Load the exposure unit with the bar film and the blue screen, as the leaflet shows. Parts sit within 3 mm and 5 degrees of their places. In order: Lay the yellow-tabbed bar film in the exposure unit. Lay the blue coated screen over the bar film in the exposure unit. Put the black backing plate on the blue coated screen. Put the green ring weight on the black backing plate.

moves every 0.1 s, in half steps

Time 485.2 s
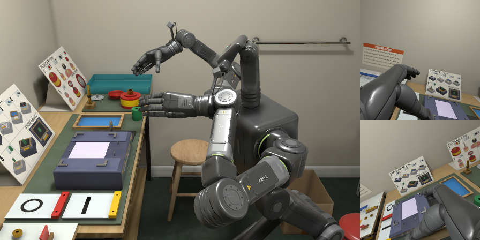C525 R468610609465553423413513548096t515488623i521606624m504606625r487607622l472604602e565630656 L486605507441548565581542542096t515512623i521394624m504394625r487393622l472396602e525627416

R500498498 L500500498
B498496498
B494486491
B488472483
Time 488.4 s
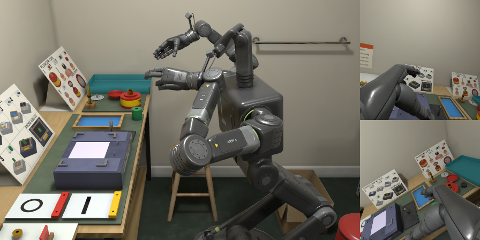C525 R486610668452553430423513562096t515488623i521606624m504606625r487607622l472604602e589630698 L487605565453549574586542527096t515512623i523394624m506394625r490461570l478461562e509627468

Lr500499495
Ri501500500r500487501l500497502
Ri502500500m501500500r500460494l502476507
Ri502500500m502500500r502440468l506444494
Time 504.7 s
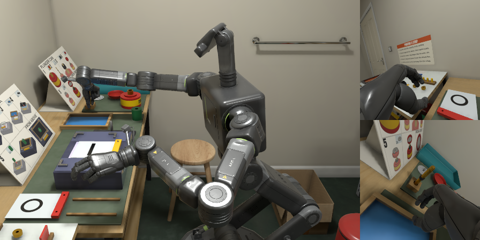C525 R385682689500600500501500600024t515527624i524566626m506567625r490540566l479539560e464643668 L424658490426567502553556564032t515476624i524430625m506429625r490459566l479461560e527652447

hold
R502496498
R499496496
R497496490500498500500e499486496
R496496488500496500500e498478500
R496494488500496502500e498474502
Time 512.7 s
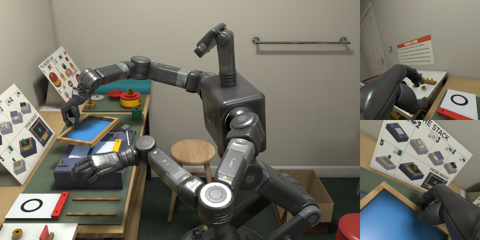C525 R392664587507600495402508520008t516537626i521560627m503559626r490540566l479539560e458621653 L424658490426567502553556564032t515476624i524430625m506429625r490459566l479461560e527652447

R512498399498462500500e486500443
R511502404498464502500
R510508414498468502500
R506520443498478502500
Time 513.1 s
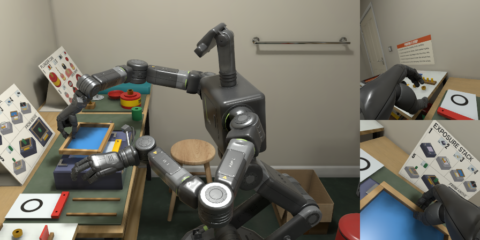C525 R394665568508600496400508496008t516537626i521560627m503559626r490540566l479539560e456621642 L424658490426567502553556564032t515476624i524430625m506429625r490459566l479461560e527652447

R504528473498490500500
R503522495
R502506502
R503498504500500500500
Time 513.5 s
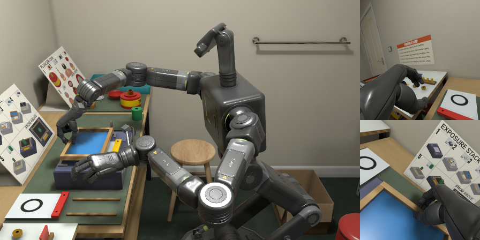C525 R394669566508600496400507493008t516537626i521560627m503559626r490540566l479539560e455624640 L424658490426567502553556564032t515476624i524430625m506429625r490459566l479461560e527652447

hold
hold
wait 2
R501496504
R499496506
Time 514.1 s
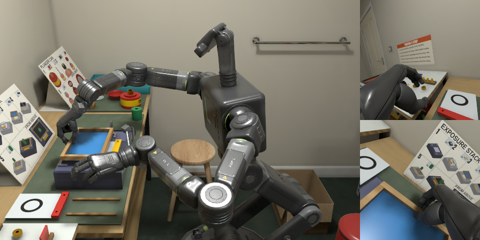C525 R394669567508600496400507493008t516537626i521560627m503559626r490540566l479539560e455624640 L424658490426567502553556564032t515476624i524430625m506429625r490459566l479461560e527652447

hold
hold
hold
R504506499502500498500
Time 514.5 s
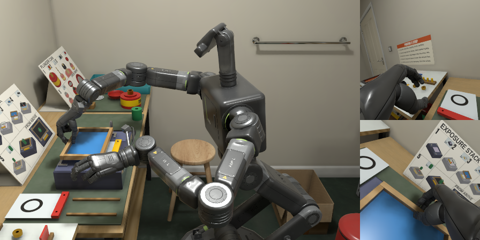C525 R394669567508600496400507493008t516537626i521560627m503559626r490540566l479539560e455624640 L424658490426567502553556564032t515476624i524430625m506429625r490459566l479461560e527652447

R506514501
R504518501
R502514502
R502514502
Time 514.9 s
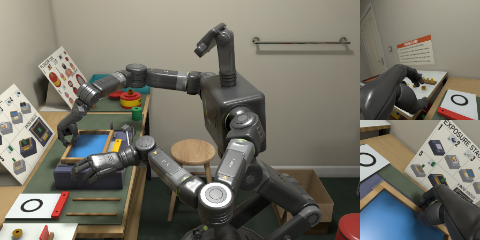C525 R394673567509600497401508493008t516537626i521560627m503559626r490540566l479539560e455626640 L424658490426567502553556564032t515476624i524430625m506429625r490459566l479461560e527652447

R502514502
hold
R502502502
hold
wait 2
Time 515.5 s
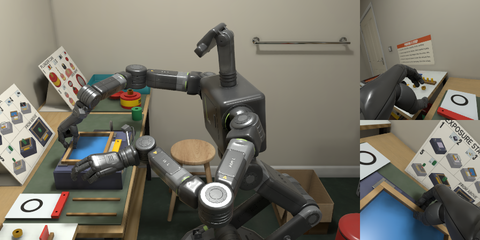C525 R394675567508600497401508493008t516537626i521560627m503559626r490540566l479539560e455627640 L424658490426567502553556564032t515476624i524430625m506429625r490459566l479461560e527652447

Rt498505498i500492498m501492497 L500488502
R502496502t499502499i500497499m500497499 L502480502
Rt500501500i500501500m500501500 L502480502
Rt500501500i499502500m500502500
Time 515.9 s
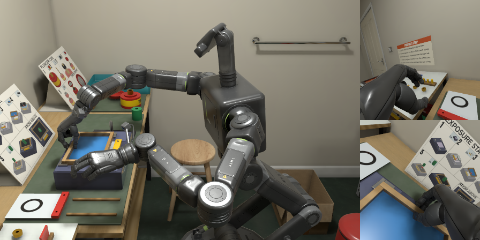C525 R394675567509600497401508493011t516534626i521561627m503560626r490540566l479539560e455627640 L424655490426567502553556564032t515476624i524430625m506429625r490459566l479461560e526651447

Rt500500499i499503500m500503500
R502494502t500498500i499502500m500502500
R502476502t500494499i500504499m500505499e502482498
R504456501t500494499i502502499m502505500
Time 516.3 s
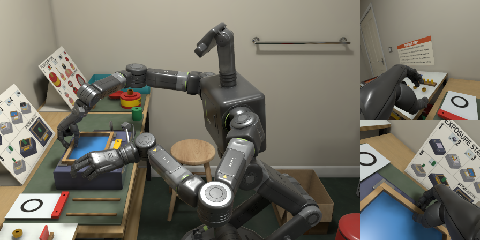C525 R395672567509600496401509493018t515531625i520565626m503564625r490540566l479539560e455626640 L424655490426567502553556564032t515476624i524430625m506429625r490459566l479461560e526651447

R506434501t500497499i503501499m503503500
R506428501i502499499m503499500
R504432501m502497500
R504450501t500501500i501499500
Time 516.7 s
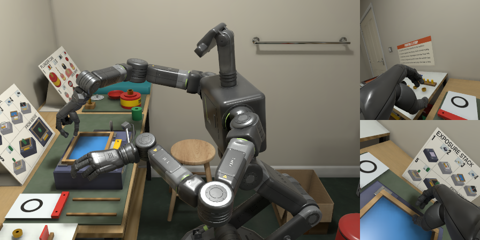C525 R395659567509600497401508493020t515529625i523564625m506564625r490540566l479539560e456620639 L424655490426567502553556564032t515476624i524430625m506429625r490459566l479461560e526651447

R503472504i501499500
hold
hold
R500498502
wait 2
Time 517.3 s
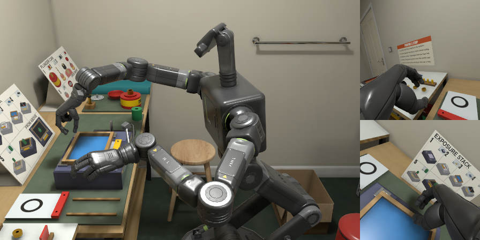C525 R395657567509600497401508493018t515530625i524563625m506563625r490540566l479539560e456618639 L424655490426567502553556564032t515476624i524430625m506429625r490459566l479461560e526651447

hold
hold
L501496504
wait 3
B499500496
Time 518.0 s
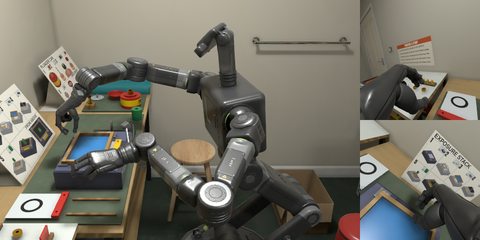C525 R395657567509600497401509493018t515530625i524563625m506563625r490540566l479539560e456618639 L424655490426567502553556564032t515476624i524430625m506429625r490459566l479461560e526651448

B497501485
B493502469
B489503454
B486504442
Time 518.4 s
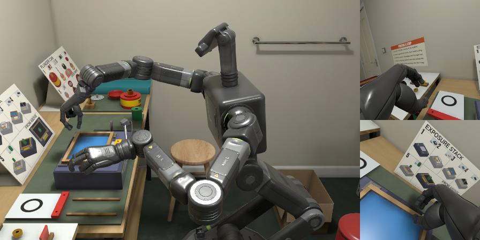C525 R397658580509600496400509501018t516530625i524563625m506563625r490540566l479539560e464618647 L420655501426567508558556559032t515476624i524430625m506429625r490459566l479461560e518651450

B484505433
B483505429
B483505428
B484505432
